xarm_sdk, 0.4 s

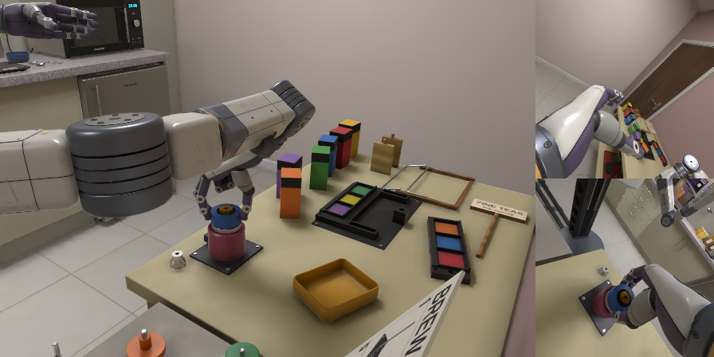R 547 -403 89, 2 0 -100, -44 90 -1, 48, tips 15 15 124, 24 78 125, 6 79 125, -10 43 56, -22 42 51. L 587 49 386, 28 -94 -17, -96 -27 -6, 96, tips 15 12 123, 21 -106 124, 4 -106 125, -13 -107 122, -28 -104 102. Camera 30 -847 471, 75 51 -42, 57 -82 2
right.set_servo_cartesian([547.5, -403.0, 89.4, -179.5, 0.9, -153.8])
right.set_gripper_position(427)
right.move_thumb(15.1, 15.0, 124.2)
right.move_index(24.1, 78.0, 125.3)
right.move_middle(6.2, 78.5, 125.3)
right.move_ring(-9.9, 42.9, 55.6)
right.move_little(-21.9, 42.2, 50.5)
left.set_servo_cartesian([586.7, 48.8, 385.9, -160.4, -79.4, -93.3])
left.set_gripper_position(850)
left.move_thumb(15.0, 12.0, 123.1)
left.move_index(21.1, -105.6, 124.2)
left.move_middle(4.0, -106.2, 125.3)
left.move_ring(-12.6, -106.9, 121.5)
left.move_little(-28.1, -104.4, 102.2)

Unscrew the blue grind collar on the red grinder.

right.set_servo_cartesian([547.2, -403.0, 89.3, -179.8, 0.3, -107.7])
right.set_gripper_position(295)
right.move_thumb(15.8, 32.9, 121.2)
right.move_index(23.1, 67.9, 124.3)
right.move_middle(6.2, 69.5, 123.3)
right.move_ring(-10.0, 43.2, 55.5)
right.move_little(-21.3, 41.3, 50.9)
left.set_servo_cartesian([586.7, 48.7, 385.8, -160.4, -79.4, -93.4])
